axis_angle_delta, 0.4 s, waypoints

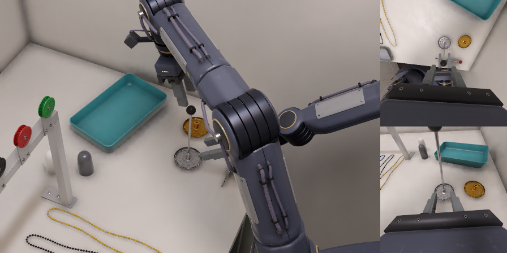R 423 277 56, 33 75 -58, 91 -41 0, 34. L 449 330 223, -14 -22 -96, 85 -53 0, 38. Camera -431 544 1137, 64 -17 -75, -20 -98 4

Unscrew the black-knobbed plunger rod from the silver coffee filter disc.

right position: 1.8 4.1 -3.2
left position: -0.6 -0.9 -4.3
